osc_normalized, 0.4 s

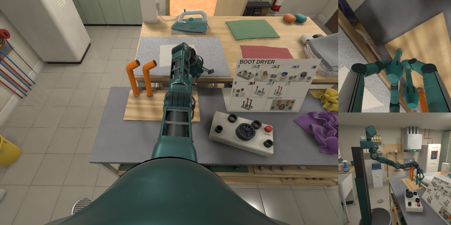R 712 -122 944, 12 -7 -99, -49 86 -12, 35, tips 0 -25 152, 22 13 152, -22 13 152. Base. Camera 100 0 1554, 55 0 -84, 1 -100 0

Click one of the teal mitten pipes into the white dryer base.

[-0.006, 0.000, 0.193, 0.000, 0.000, 0.000, 0.74, 0.000, 0.009, -0.005, -0.012, -0.008, -0.008, 0.010, -0.005, -0.008, 0.000, 0.000, 0.000]
